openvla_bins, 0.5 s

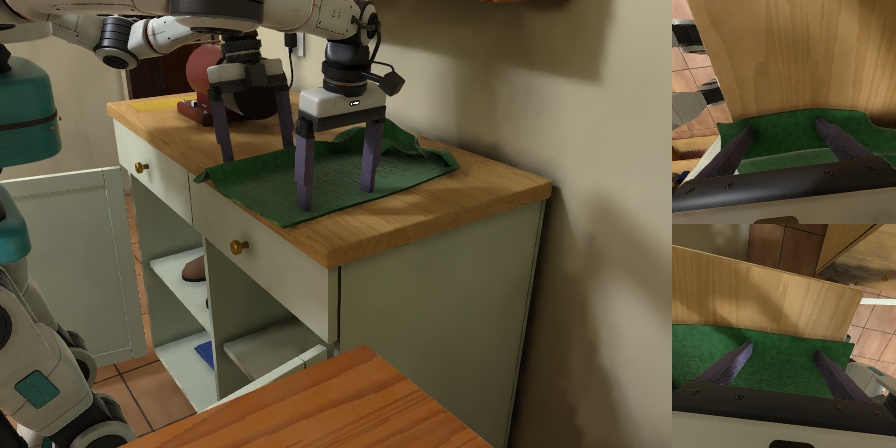R 1 -50 957, -7 87 48, -78 25 -57, 115. L -140 -127 1123, 13 96 23, 81 -24 54, 115. Camera 1226, 1 -91 -41

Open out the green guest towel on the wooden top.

122 131 121 127 138 133 228 115 120 145 129 131 131 229
